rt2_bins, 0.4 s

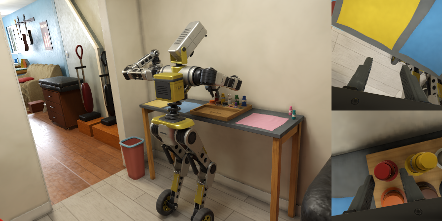R 498 46 83, 42 0 -91, -1 -100 0, 45. L 259 466 252, 0 0 -100, 25 -97 0, 50. Base. Camera -1152 -1114 598, 65 70 -29, 71 -70 -9

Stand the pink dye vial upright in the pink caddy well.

0 104 128 153 128 128 128 150 128 128 128 128 128 128 139 128 128 128
